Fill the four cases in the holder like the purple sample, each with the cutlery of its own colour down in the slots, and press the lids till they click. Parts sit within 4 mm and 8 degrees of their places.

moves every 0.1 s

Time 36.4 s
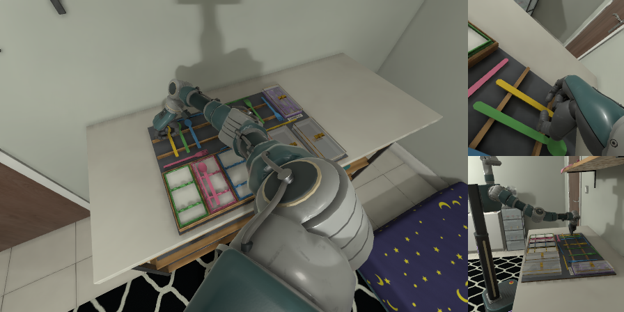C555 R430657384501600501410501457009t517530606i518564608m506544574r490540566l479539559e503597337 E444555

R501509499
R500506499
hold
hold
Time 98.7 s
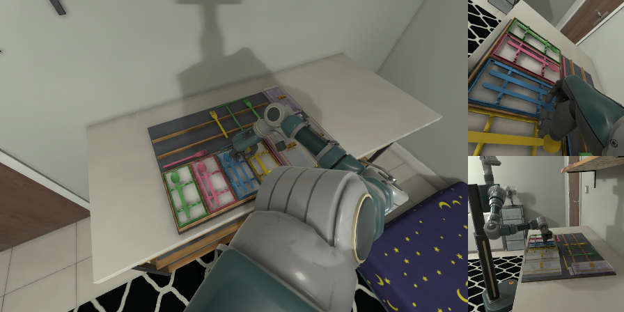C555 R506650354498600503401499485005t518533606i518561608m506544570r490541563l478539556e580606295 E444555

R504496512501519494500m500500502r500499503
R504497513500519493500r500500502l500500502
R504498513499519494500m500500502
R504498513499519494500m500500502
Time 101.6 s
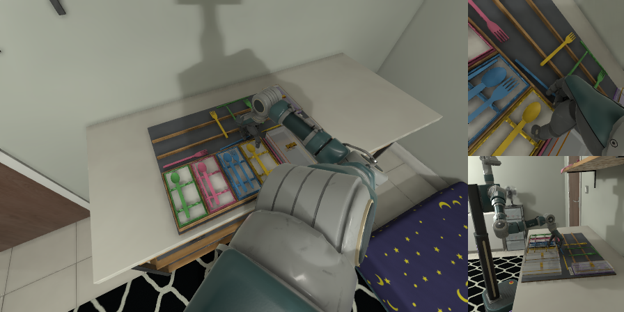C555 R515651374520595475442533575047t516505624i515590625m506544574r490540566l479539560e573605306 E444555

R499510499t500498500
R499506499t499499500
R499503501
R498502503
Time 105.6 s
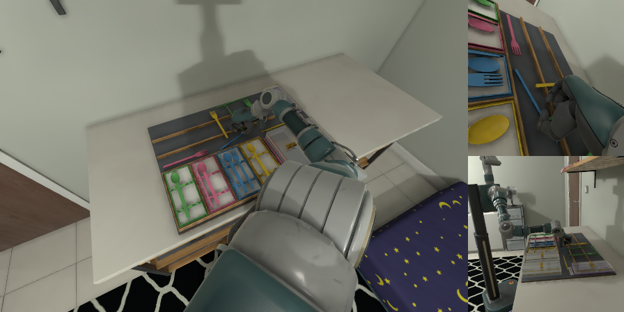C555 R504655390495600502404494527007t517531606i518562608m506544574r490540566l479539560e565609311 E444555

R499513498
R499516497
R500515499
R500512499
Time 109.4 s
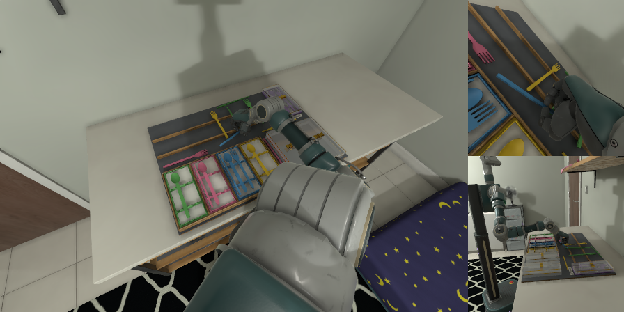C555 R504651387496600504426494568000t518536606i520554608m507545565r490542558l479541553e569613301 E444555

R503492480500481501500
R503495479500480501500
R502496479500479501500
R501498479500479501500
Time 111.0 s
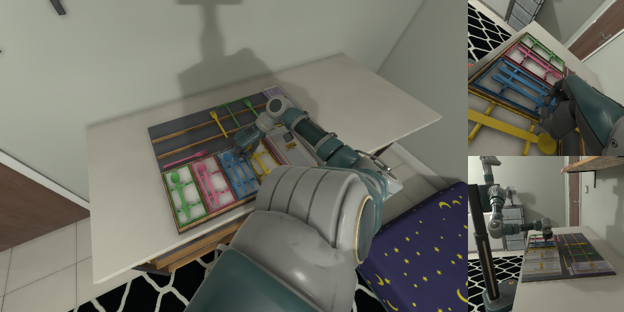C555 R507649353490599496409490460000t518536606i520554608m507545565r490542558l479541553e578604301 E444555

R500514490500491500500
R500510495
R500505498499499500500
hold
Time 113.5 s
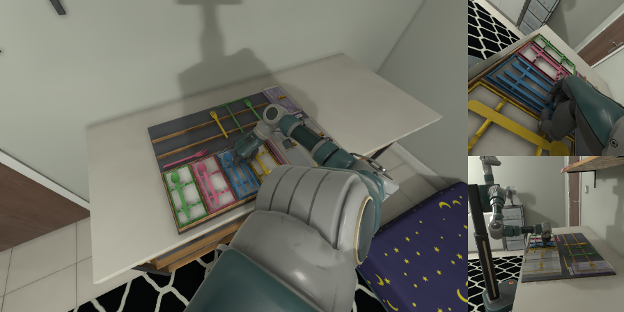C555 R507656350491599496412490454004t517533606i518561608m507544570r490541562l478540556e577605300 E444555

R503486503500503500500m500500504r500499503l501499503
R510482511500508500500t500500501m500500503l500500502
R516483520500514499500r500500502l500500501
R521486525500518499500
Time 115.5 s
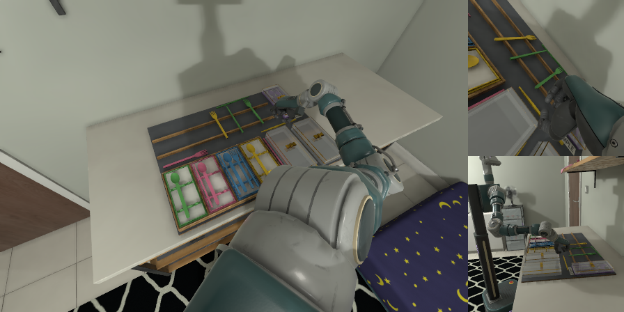C555 R548647402496600504427494568004t517533607i518561608m507544574r490540566l478539559e578602303 E444555

R517518521500516499500
R511520513500510500500
R505518505
R500511500501501499500
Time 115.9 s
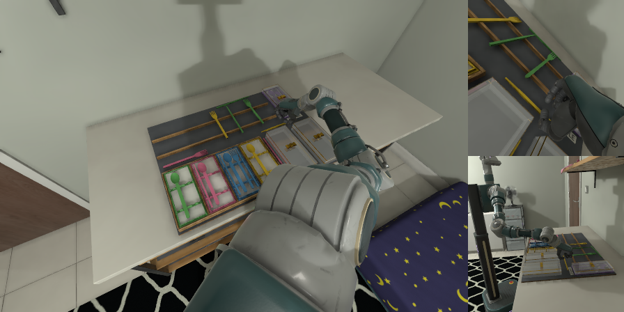C555 R553653406496600504436495577004t517533607i518561608m507544574r490540566l478539559e575603306 E444555

hold
hold
R500500499500500500500
hold
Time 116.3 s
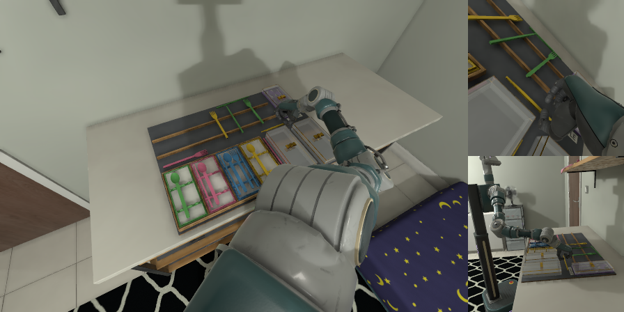C555 R553655406497600504436495577004t517533607i518561608m507544574r490540566l478539559e575603305 E444555

R499501500
R498507500
R498513500
R499517500
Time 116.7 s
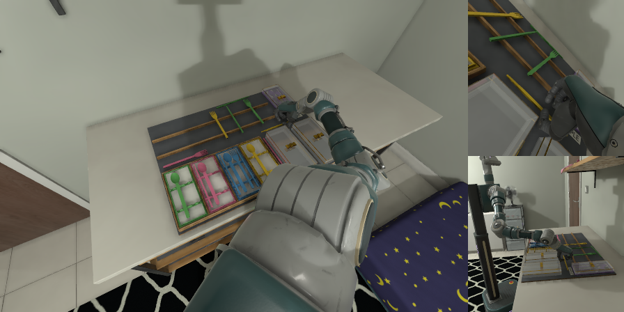C555 R552657407497600504436495577004t517533607i518561608m507544574r490540566l478539559e574604306 E444555

R499516500
R499512499
R499508498
hold
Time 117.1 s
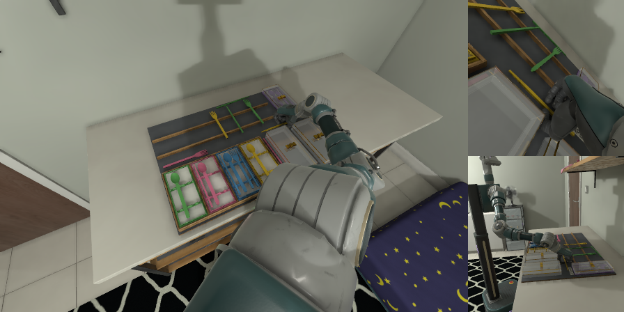C555 R552662407497600505436495577004t517533606i518561608m507544574r490540566l478539559e572606306 E444555

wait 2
Rt501502500i500497500
R499503500t500504500i500495500
hold
Ri500495500
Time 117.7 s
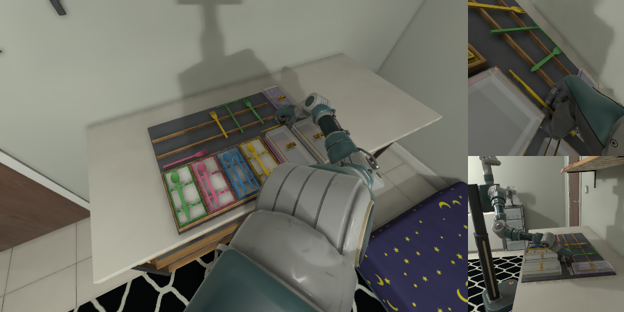C555 R552662407497600505436494577000t517536606i518557608m507544574r490540566l478539559e572606307 E444555

Ri500495500
R500503498t500500501i500498500
Rt500500499i500499499r500500499
Rt501502498i501497498m500500497r500500497l501500497
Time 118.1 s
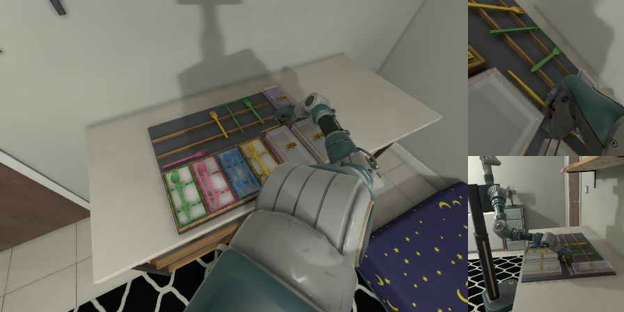C555 R552662408497600505436494577000t517536606i519556608m507544574r490540566l478539559e572606307 E444555

R500499498
R500495498t501502499m500500497r500500497
R500490498m500500497r500500497l500500498e507492501
R499485499t500503499m500500497l500500498
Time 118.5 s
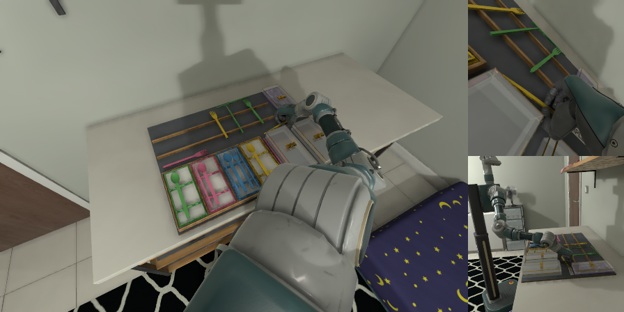C555 R552660407497600504436495577000t518537605i519554607m507544570r491540562l479539556e573605306 E444555

R500475499m500500497r500500497l500501498
R500467500i500497499m500500497l500501498
R500475499m500500497r499501498l500501498
R499489499
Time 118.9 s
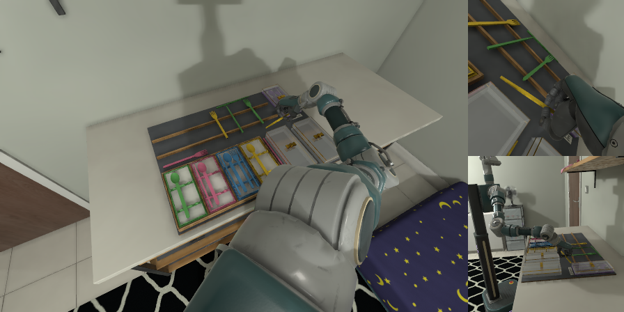C555 R552650407497600505436494577000t517537605i519554607m507544567r491540559l479540554e577601306 E444555

Rt501503499m500501498r500501499l500501499
Rr500501499
hold
R499494499
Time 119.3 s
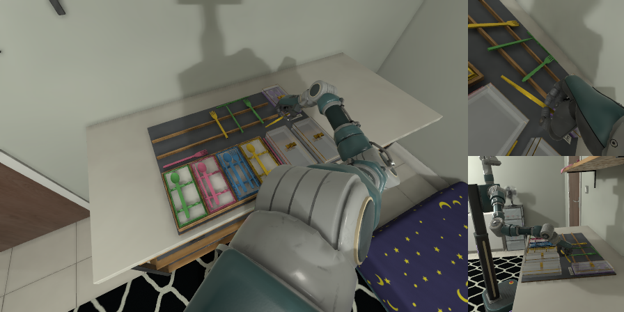C555 R552649407497600504436495577000t517537606i519554607m507545564r490542558l478541552e577601306 E444555

R500488499
R500485499
R500487499
R499491499
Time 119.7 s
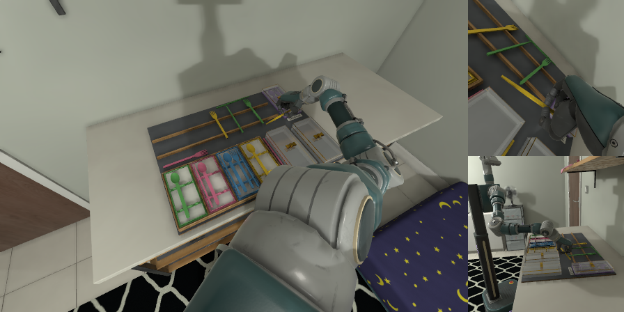C555 R552644407497600505436495577000t517537606i519554607m507545564r490542558l478541552e579599306 E444555

hold
hold
hold
B501502500
B505510500
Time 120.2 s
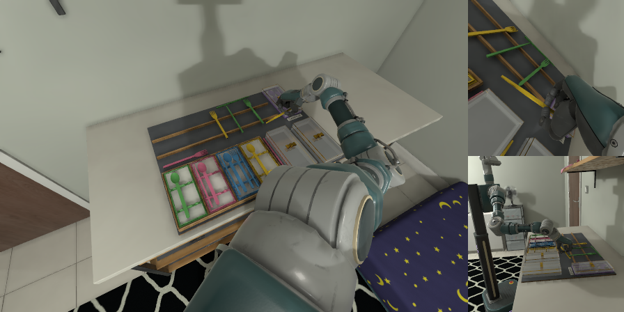C555 R552643407497600504436495577000t517537606i519554607m507545564r490542558l478541552e579599306 E444555

B512521500
B519534500
B524544500
B528552500
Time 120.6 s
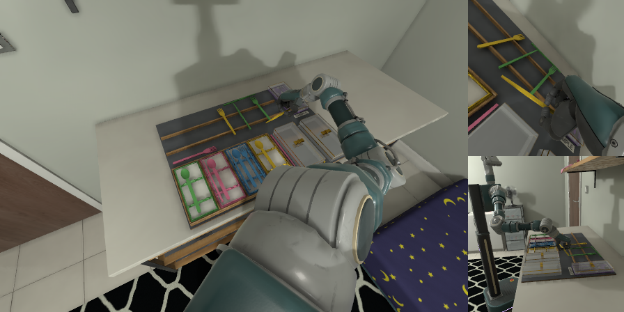C555 R551643406497600504436495577000t517537606i519554607m507545564r490542558l478541552e578599305 E444555

B531556500
B533559500
B533560500
B533558500
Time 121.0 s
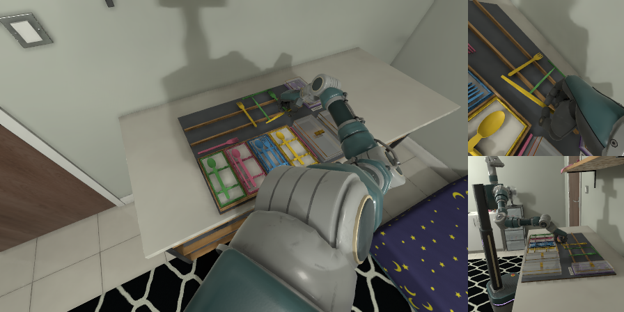C555 R552643407497600504436495577000t517537606i519554607m507545564r490542558l478541552e579599305 E444555

B530554499
B526547499
B521538500
B516528500
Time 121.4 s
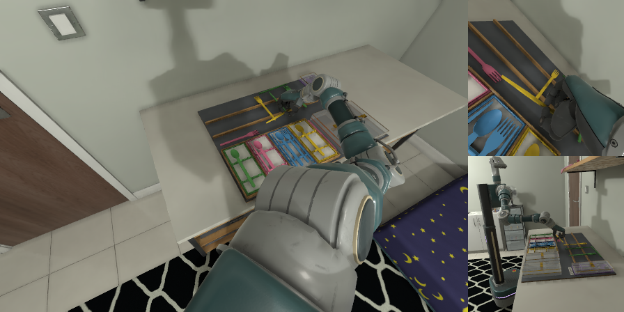C555 R553643407497600504436495577000t517537606i519554607m507545564r490542558l478541552e580599306 E444555

B510517500
hold
hold
hold
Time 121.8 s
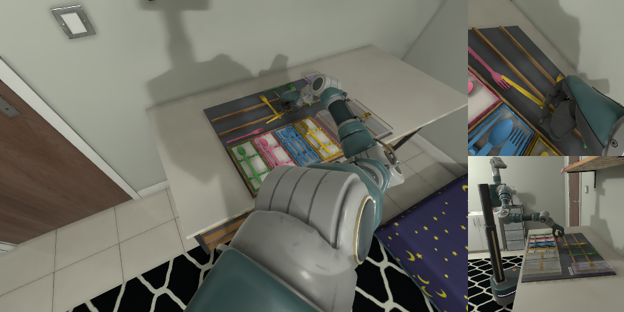C555 R553643407497600504436495577000t517537606i519554607m507545564r490542558l478541552e579599306 E444555

hold
hold
hold
hold
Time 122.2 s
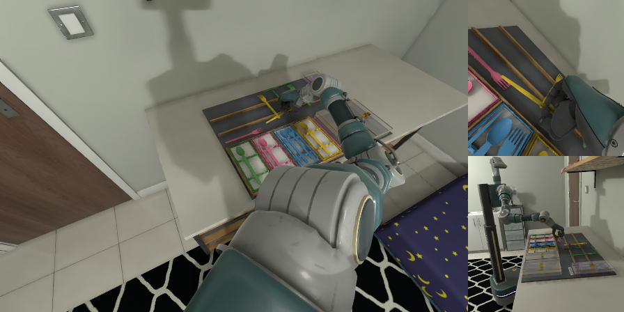C555 R552643407497600505436495577000t517537606i519554607m507545564r490542558l478541552e579599306 E444555

hold
hold
hold
R503499495500507500500
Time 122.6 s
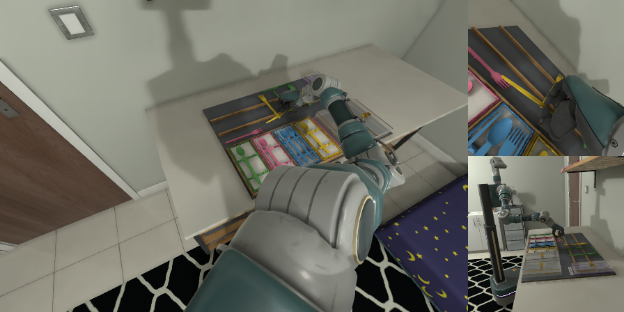C555 R552643407497600504437495577000t517537606i519554607m507545564r490542558l478541552e579599306 E444555

R507499491500514500500
R510500488500519499500
R510500489500520499500
R510501489500520500500
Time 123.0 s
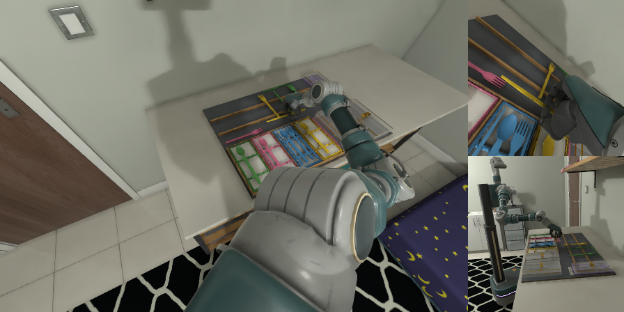C555 R556643403499600505459495591000t517537606i519554607m507545564r490542558l478541552e582601299 E444555

R510502489500519500500
R510502489500520500500
R510502489500520499500
R510503489499520499500
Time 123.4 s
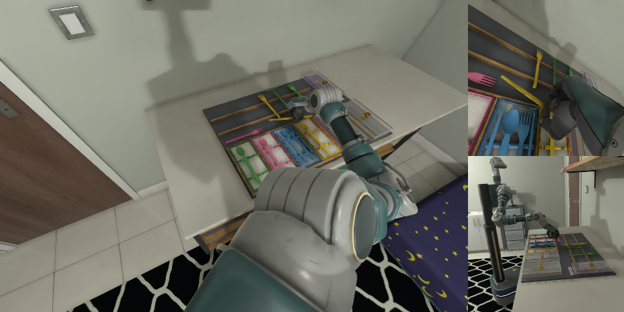C555 R561643399500600505485495599000t517537606i519554607m507545564r490542558l478541552e582604292 E444555

R509504489499520499500
R509504489500520500500
R509504489500519500500
R509503489499519500500
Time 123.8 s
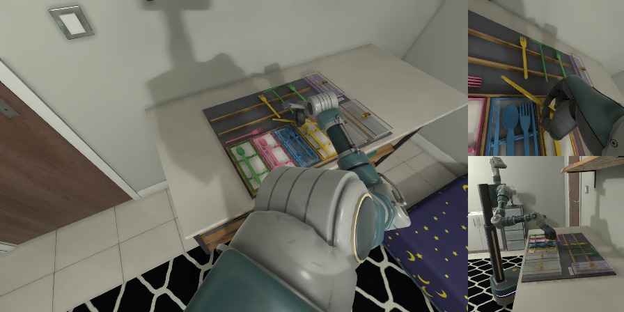C555 R565645394501600505513495599000t517537606i519554607m507545564r490542558l478541552e580609287 E444555

R509503489499520499500
R509504489499520499500
R509505489499519499500
R509505489499519500500
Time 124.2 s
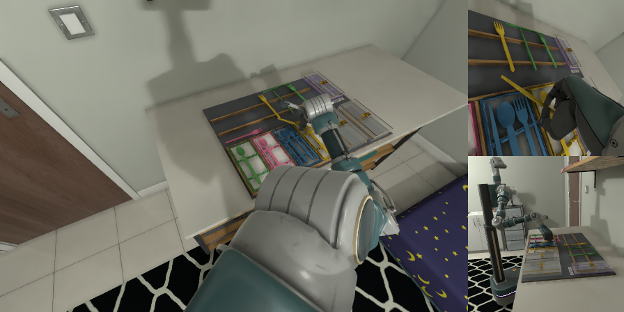C555 R570646390503600503540496592000t517537606i519554607m507545564r490542558l478541552e576613285 E444555

R509505489500520500500
R508504490500520499500
R509505489499520499500e493505503
R509505490499519499500
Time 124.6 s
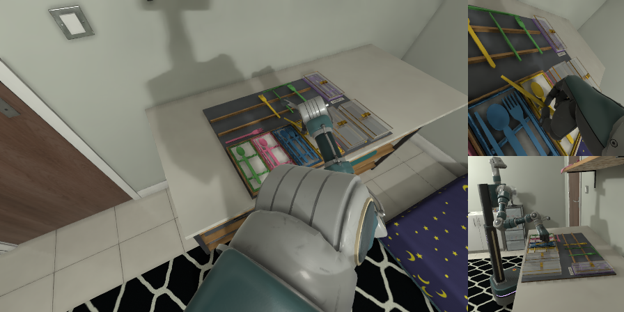C555 R574648386504600502564496577000t517537606i519554607m507545564r490542558l478541552e572617284 E444555

R510506489499519500500
R509506489500520500500
R509507489500520500500
R507509491499517499500
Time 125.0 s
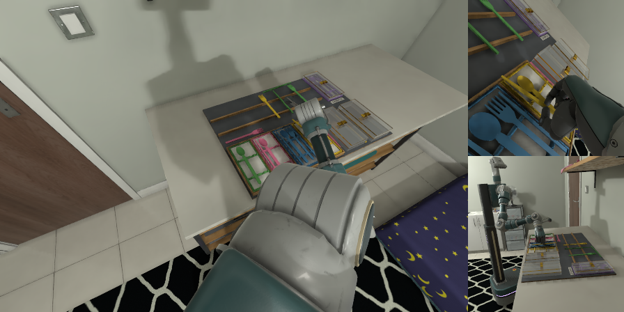C555 R578650382503600501582496557000t517537606i519554607m507545564r490542558l478541552e568620285 E444555

R506510492499514499500
R503508495500509500500
R501504498500504500500
hold
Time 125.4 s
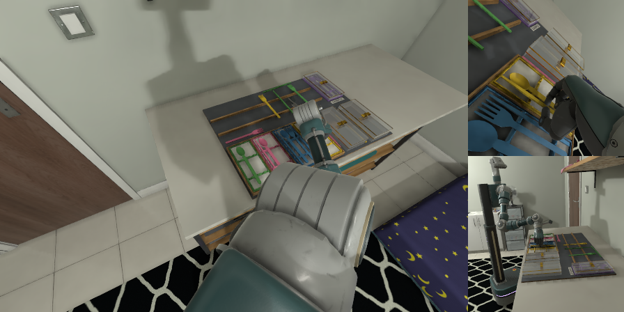C555 R579652380504600500588496547000t517537606i519554607m507545564r490542558l478541552e565622286 E444555

hold
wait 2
R501502497
R503503495500501500500
R502505496
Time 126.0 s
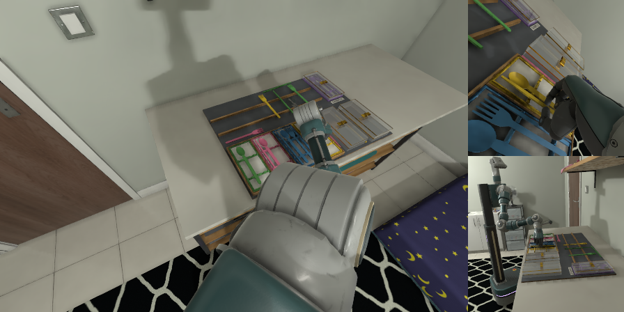C555 R580653380504600500588497547000t517537606i519554607m507545564r490542558l478541552e566622285 E444555

R500505498
R499506500
R499506500
hold
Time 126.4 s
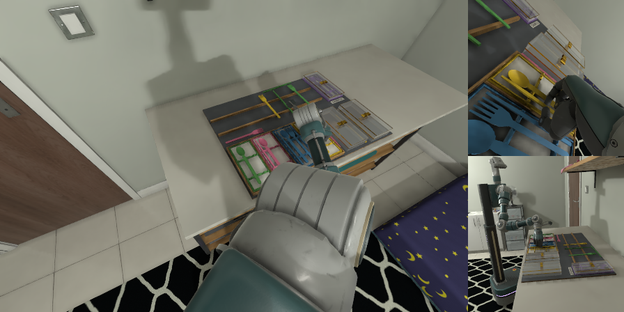C555 R580655379504600500588497547000t517537606i519554607m507545564r490542558l478541552e565623285 E444555

R499502499
hold
hold
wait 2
Rt500501500i500499500
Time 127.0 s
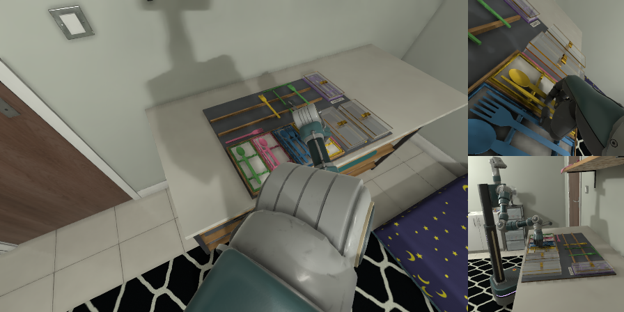C555 R580656379504600500588497547000t517537606i519554607m507545564r490542558l478541552e565623284 E444555

Rt500499500i500501500
Rt500498500i500502500
Rt500498500i500502500
Rt500497500i499503500m500500501
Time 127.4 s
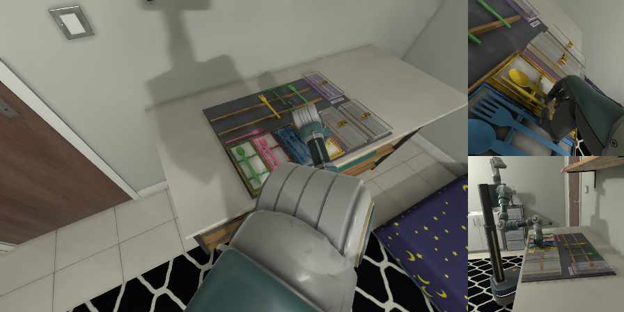C555 R580656379504600500588497547001t517535606i519556608m507545564r490542558l478541552e565623284 E444555

Ri499505500m500499505r500499504l500499503
Rm500499507
R499499499t500500501m500499507l500500503
R498493501500498500500m500499503r500500502l500500502
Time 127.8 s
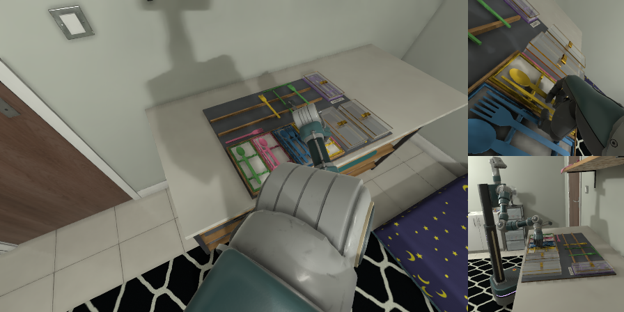C555 R580655379504600500588497547004t517533606i518561608m507544571r490541562l478541555e565623284 E444555

R495487503501495500500m500500502r500500502e508494504
R487486507501489499500r500500502l500500502
R481489510501483498500m499500502r500500502
R477492512501480498500r500500502
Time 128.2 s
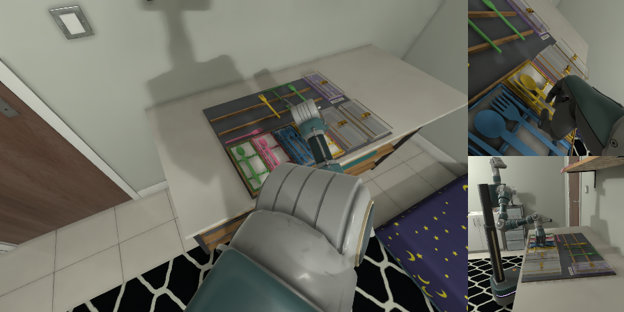C555 R575650383506600502579494561004t517533607i518561608m506543573r490541564l478541558e568621285 E444555

R477493513502480499500r500500502l501499501
R477495513502480499500
R477496513502480499500
R476497512502480500500l500499501e509491504
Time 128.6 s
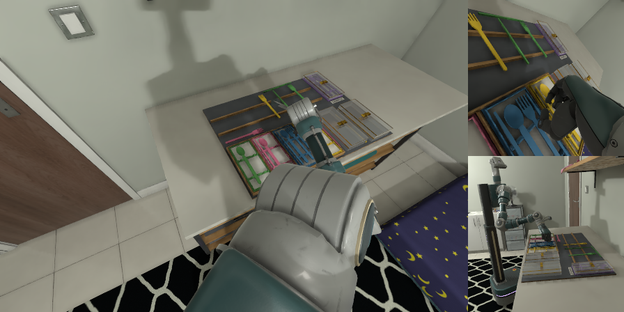C555 R565648388506600505558492581004t517533607i518561608m506543574r490540566l479540559e570619286 E444555

R477497512502480500500
R477497512503480500500
R477498513503480500500
R477498513502480500500
